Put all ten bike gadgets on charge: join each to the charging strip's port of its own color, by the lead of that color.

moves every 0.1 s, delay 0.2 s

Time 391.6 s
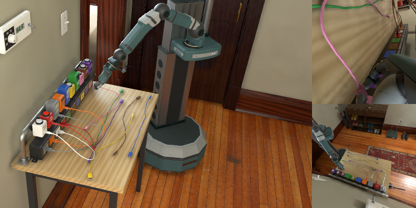C533 R443796731443579521480511403004t518534606i519562608m507544564e530692788

Rt500499500i500501500m500499501
Rt500497501i501503500
hold
Rt500499500i500501500
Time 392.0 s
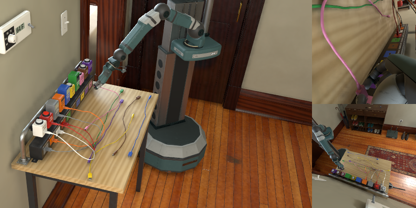C533 R443796731443579521480511403005t518533606i518562608m507544564e530692788

Rt500499500m500500504
Ri499500500m500500506
R501499500m500500506
R502499499500499500500m500500505
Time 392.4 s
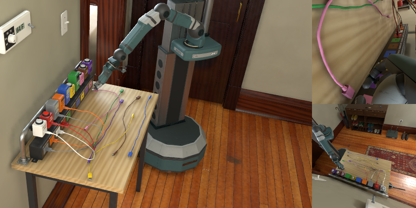C533 R443796731443579521480511403008t518530606i518564608m507543567e530692788

R503500499m500500504
R504500499
R504500499
hold
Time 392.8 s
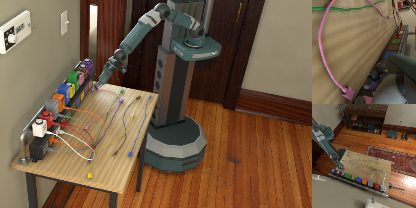C533 R444796731443579521480512403009t518530606i518564608m507543573e531692788

hold
hold
Rt499505500i500495500
hold
Rt500504500i501495500
